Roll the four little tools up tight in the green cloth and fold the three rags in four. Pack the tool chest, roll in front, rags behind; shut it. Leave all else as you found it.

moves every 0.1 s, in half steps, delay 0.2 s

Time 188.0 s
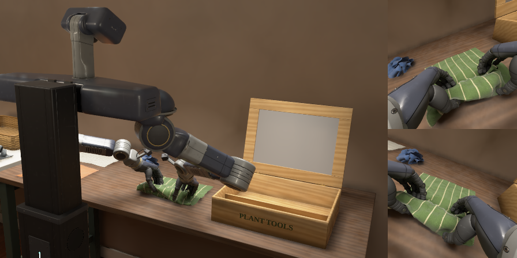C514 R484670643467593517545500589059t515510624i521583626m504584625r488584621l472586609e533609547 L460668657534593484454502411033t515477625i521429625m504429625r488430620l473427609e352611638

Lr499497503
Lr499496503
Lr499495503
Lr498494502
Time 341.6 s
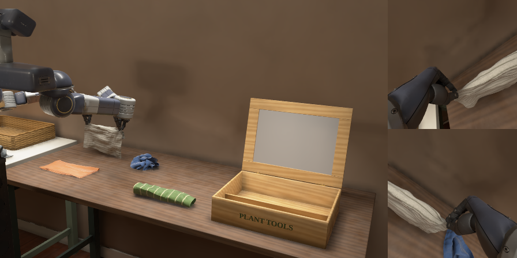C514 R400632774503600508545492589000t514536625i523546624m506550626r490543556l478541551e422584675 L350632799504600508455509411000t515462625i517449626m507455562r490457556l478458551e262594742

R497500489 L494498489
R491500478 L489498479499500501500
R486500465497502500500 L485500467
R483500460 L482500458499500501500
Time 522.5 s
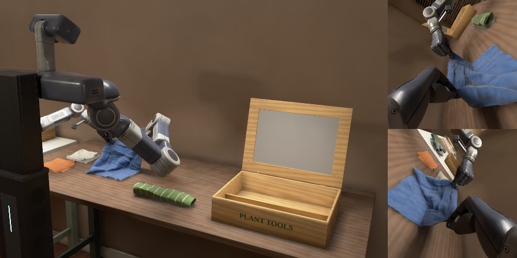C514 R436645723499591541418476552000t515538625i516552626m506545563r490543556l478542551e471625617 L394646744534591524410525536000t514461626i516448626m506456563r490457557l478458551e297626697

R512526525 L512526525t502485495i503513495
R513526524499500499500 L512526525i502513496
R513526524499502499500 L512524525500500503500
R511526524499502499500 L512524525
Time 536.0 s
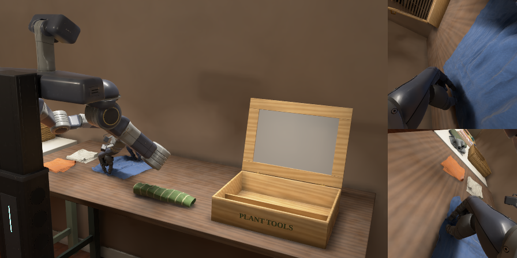C514 R393672714503600509416498554006t514529625i516555627m507544574r490540566l479539560e461626636 L424672762521594528415503553006t513470625i516442626m506456574r490460566l479461560e338612712

Rt501507499 Lt501496500i501507498
R499506499t501507498i501496499 Lt501495500
Rt502514496i502489496m500500497r500500498l500501498 Lt501494500
Rt503520493i503483492r500500497l501500497 Lt501493500i500503499
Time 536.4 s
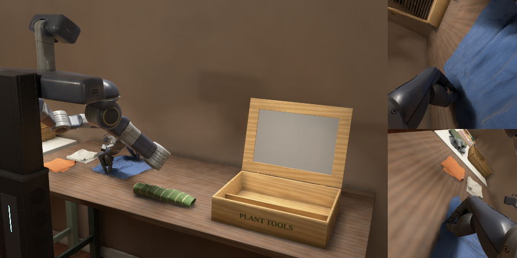C514 R393672714503600509416498554000t514534625i517550625m507544574r490540566l479539560e461626636 L424672762521594528415503553000t514463625i517450625m506456574r490460566l479461560e338612712

Rt503521493i503482492m500500497l501501497 Lt501492499
Rm500500497r500500497l501501497 Li500501500
Rm500500497r500500497 Lt502490496i501508497m500500499r500500499l500500499
Rm500500497l500500498 L500504497t503484493i503515494m500500497r500500497l500500497
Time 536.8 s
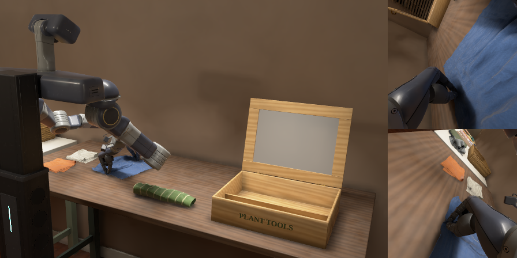C514 R393672714503600509416498554000t514535625i517550625m507544571r490540563l479539557e461626636 L424672762521594528415503553000t513460626i517449626m506456574r490460566l479461560e338612712

Rm500500497r500500497l500500498 Lt504480492i504519492l501500497
Rm500500497l500500498 Lm500500497r500500497
Rm500500497r500501497l500501498 Lt504481493m500500497r500500497l501499497
Rm500500497l500501498 Lm500500497r500500497
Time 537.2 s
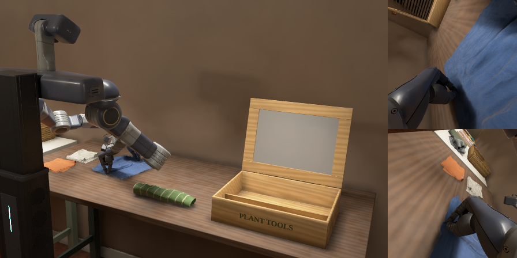C514 R393672714503600509416498554000t514535625i517550625m507544567r490540560l479540554e461626636 L424672762521594528415503553000t513457624i517449625m506456571r490460564l479461558e338612712

Rr500501498 Lm500500497r500500497l500500498
Rm500501498r500501498l500501499 Lm500500497r500500497l500500498
Lm500500497l500500498
Rr500501499 Lm500500497r500499497l500499498
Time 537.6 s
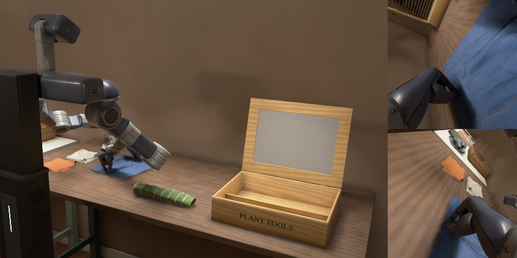C514 R393672714503600509416498554000t514535625i517550625m507544564r490541557l478541552e461626636 L424673762521594528415503553000t512457625i517449625m506456568r490460560l479460555e338612712

Rr500502499 Lm500500497
Lm500499498l500499499
Lr499499499l500499499
Ll500499499
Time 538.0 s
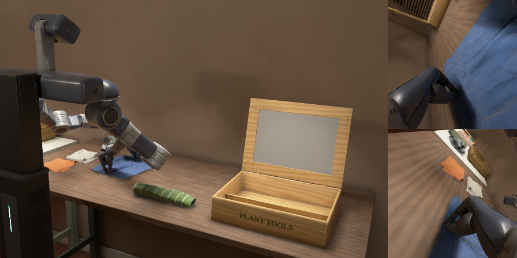C514 R393672714503600509416497554000t514535625i517550625m507545563r490542556l478542551e461626636 L424673762521594528415503553000t512457625i517449625m506456565r490459558l479460552e338612712

Lr500499499l500499499
Lr500498499
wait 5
R500500497 L497498497
R498496496 L496494496
R498488496 L497486494
R497482494 L497478494e492490509
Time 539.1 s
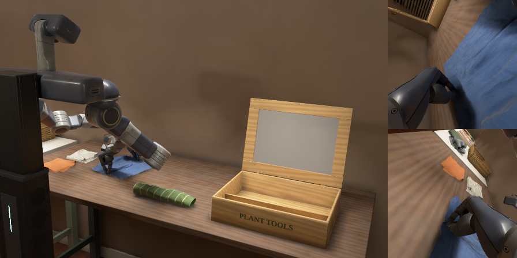C514 R393672714503600509416498554000t514536625i517550625m507545563r490543556l478542551e461626636 L424672762521594528415503553000t512457624i517449625m506455563r490457556l478458551e338612712

R497476494e509488508 L497474494
R498476493 L497474494
R498476493 L498476493t503489496i502511496m500500499r500500499l500499499
R497476494 L497476494t503496498i501504499
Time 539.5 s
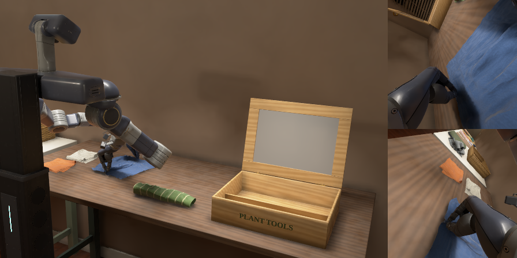C514 R393668713503600509416498554000t514536625i517550625m507545563r490543556l478542551e462624636 L424668761521594528415503553000t512457624i517449625m506455563r490457556l478458551e335611714

R498478496 L497478494t502497498i501503499m500501502r500501502l501501502
R497480494 L497482494t502497498i501503499m500501505r500502505l501502504
R498486496 L497484494i501503499m500501505l501502504
R500490497 L498488496t502497499i501500500m500500505r500501504l501501504
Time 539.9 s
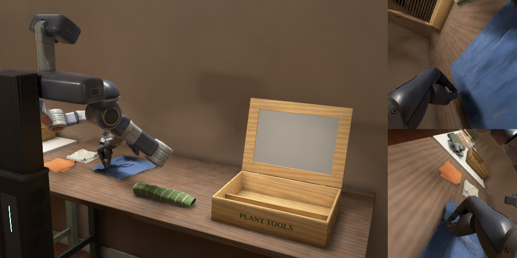C514 R392664712503600509416498554000t514536625i517550625m507545563r490543556l478542551e463623637 L423664760521594528415503553000t513459624i517449626m506455563r490457555l478458550e333611714

Li500499500m500500504r500501503
Lm500500503r500501503l500501503
R499498499 Lm500500502
Lt501497499m500500502r500500502
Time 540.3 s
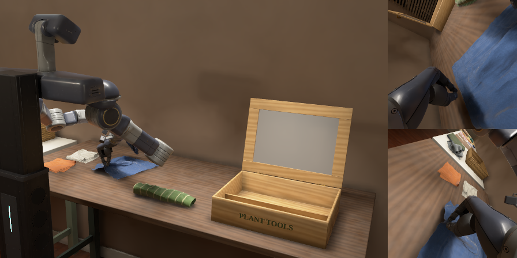C514 R392662712503600508416498554000t514536625i517550625m507545563r490543556l478542551e463622637 L423662760521594528415503553000t513461624i518450625m506456570r490459562l479460556e332610715

hold
Ll501500501
R500500497
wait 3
Lt501498499i500496501
Lt501510501i499484503m500500501r500500501
Lt501525501i498471503m500500502l500500501
Lt501529499i498466500r500500502
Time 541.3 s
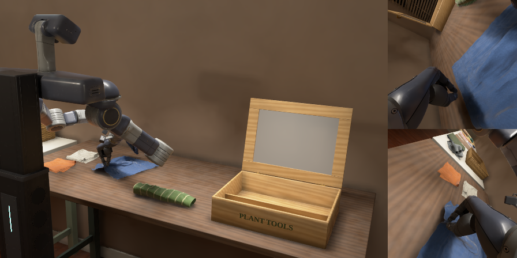C514 R392662712503600508416498554000t514536625i517550625m507545563r490543556l478542551e463622637 L423662760521594528415503553000t513462624i518451625m506456572r490459564l479461558e332610715

Lt500521499l500500501
Lt500510499
Lt500503500i499496499
hold
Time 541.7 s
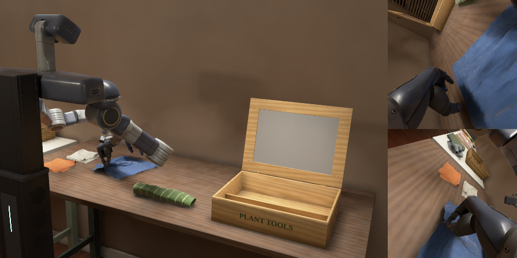C514 R392662712503600508416498554000t514536625i517550625m507545563r490543556l478542551e463622637 L423662760521594528415503553038t514490624i516417627m506456574r490459566l479461559e332610715

Li500501500
Lt500499500
Li500501499
Lt501499500i500501499
hold
hold
Lt500499500
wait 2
L498502496
L498508496499502501500
L500514497
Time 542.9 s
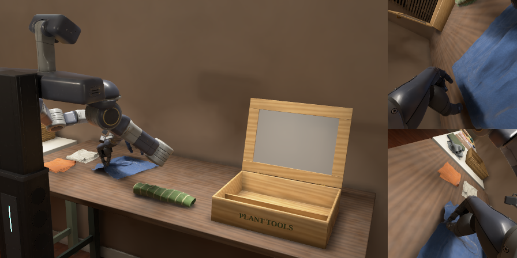C514 R392662712503600508416498554000t514536625i517550625m507545563r490543556l478542551e463622637 L423662760521594528415503553038t515490624i515417625m506456574r490459566l479461559e332610715

L501516496499502501500
L500518494497502500500
L501520493497502500500
L501522493496502502500
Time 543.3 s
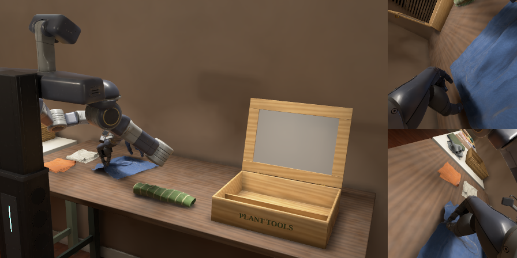C514 R392662712503600508416498554000t514536625i517550625m507545563r490543556l478542551e463622637 L423665760520594526416503554038t515490624i515417625m506456574r490459566l479461559e334611714

L500520494
L500518494499502501500
L500516494499502501500
L500512494
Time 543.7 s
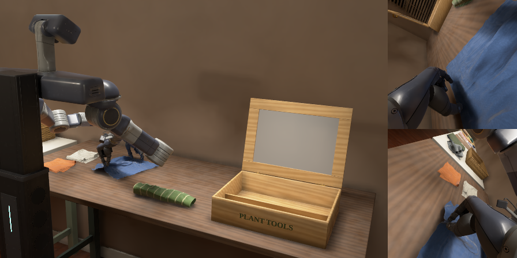C514 R392662712503600508416498554000t514536625i517550625m507545563r490543556l478542551e463622637 L423670759520595524417504555038t515490624i515417625m506456574r490459566l479461559e337612713

L500506497
L499504499
hold
hold
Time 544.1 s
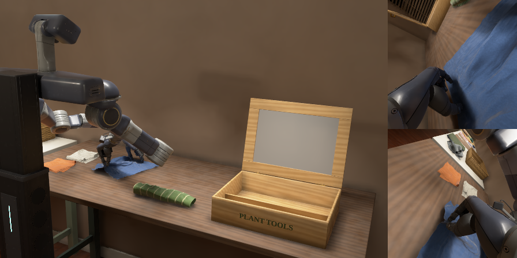C514 R392662712503600509416498554000t514536625i517550625m507545563r490543556l478542551e463622637 L424672758520595523417503556039t515490624i515417625m506456574r490459566l479461559e338612713

Lt500495500i499506500
Li500506500
hold
Lt500495500i500505500
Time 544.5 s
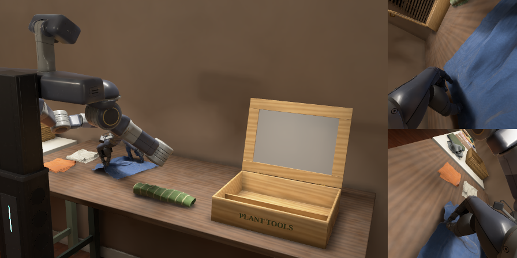C514 R392662712503600509416498554000t514536625i517550625m507545563r490543556l478542551e463622637 L424672758519595523417503556038t515490624i515418625m506456574r490459566l479461559e339612713

hold
Li500504500
Lt501495500i500504500
Lt501495500i500504500
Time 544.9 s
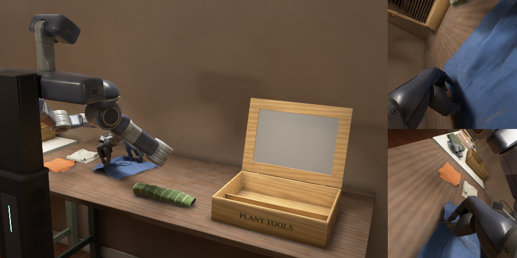C514 R392662712503600508416498554000t514536625i517550625m507545563r490543556l478542551e463622637 L424672759519595523417503556032t514488624i515425625m506456574r490459566l479461559e339612713

Lt501495500i500504500
Lt501494500i500504500
Li500504500
Lt501494500i500504500
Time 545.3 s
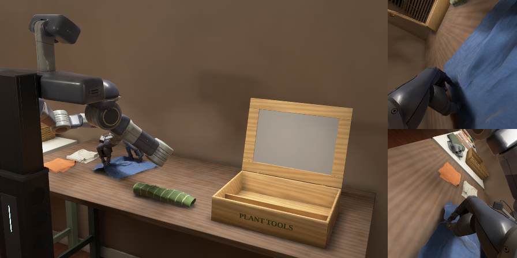C514 R392662712503600508416498554000t514536625i517550625m507545563r490543556l478542551e463622637 L424672759519595523417503556028t514486624i515429625m506456574r490459566l479461559e339612713

Lt502494500i500504500
Li500504500
Lt502494500i500504500
Lt502494500i500504500
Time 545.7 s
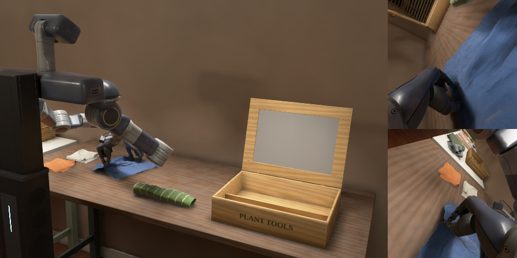C514 R392662712503600508416498554000t514536625i517550625m507545563r490543556l478542551e463622637 L424672759519595523417503556023t513484624i515435625m506456574r490459566l479461559e339612713

Lt501493500i500504500
Lt502493500i501505500
Lt502493500i501505500
Lt502492500i500505500
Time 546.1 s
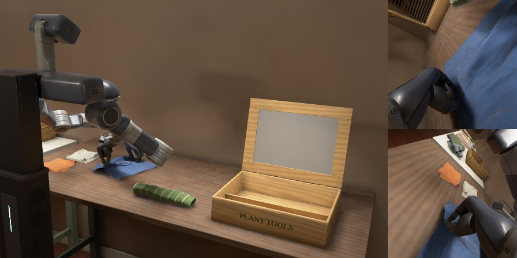C514 R392662712503600508416498554000t514536625i517550625m507545563r490543556l478542551e463622637 L423672759519595523417503556019t513481625i515439625m506456574r490459566l479461559e339612713

Lt502492499i500505500
Lt502491499i500505500
Lt502492500i501505500
Li501505499
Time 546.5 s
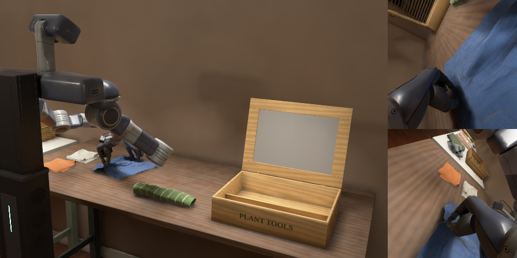C514 R392662712503600508416498554000t514536625i517550625m507545563r490543556l478542551e463622637 L424672759519595523417503556011t513476625i516445626m506456574r490459566l479461559e339612713

Lt501494500i501506499
Lt501492500
Lt502492499
Lt502492500
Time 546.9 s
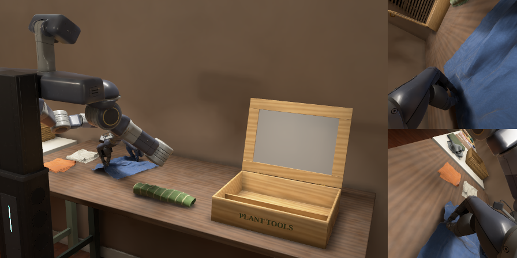C514 R392662712503600509416498554000t514536625i517550625m507545563r490543556l478542551e463622637 L423672759519595523417503556001t513470625i517451625m506456574r490459566l479461559e339612713

Lt502492499
Lt502491499
Lt502490499
hold
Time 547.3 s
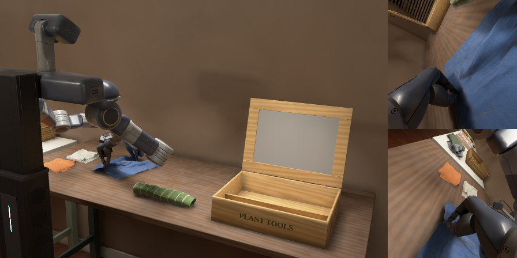C514 R392662712503600508416498554000t514536625i517550625m507545563r490543556l478542551e463622637 L423672759519595523417503556000t513465625i517453624m506456574r490459566l479461559e339612713

Lt502490499
Lt503491498i501504499
Lt504485495i502511496m500500498r500500498l500500498
Lt504479492i503517492m500500497r500500497
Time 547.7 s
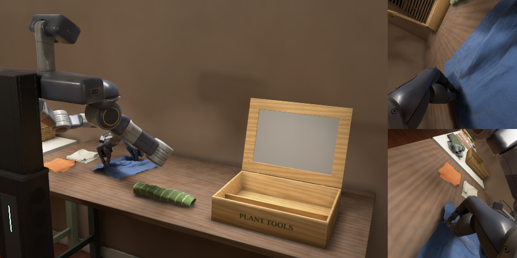C514 R392662712503600508416498554000t514536625i517550625m507545563r490543556l478542551e463622637 L423672759519595523417503556000t512462626i517451625m506456574r490459566l479461559e339612713

Lt505478491i503519491m500500497l501500497
Lm500500497r500500497
Lt506480492m500500497r500500497l501499497
Lm500500497r500500497
Lm500500497r500500497l500500498
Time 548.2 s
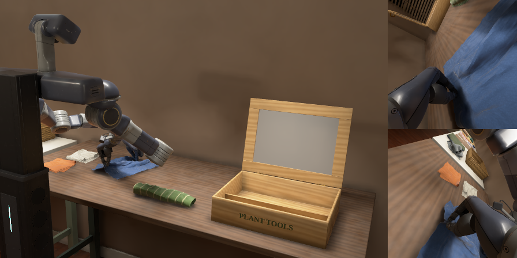C514 R392662712503600508416498554000t514536625i517550625m507545563r490543556l478542551e463622637 L424673758520595523417503556000t510459625i517453624m506456571r490460563l479461557e339612713

Lm500500497r500500497l500500498
Lm500500497l500500498
Lm500500497r500499497l500499498
hold
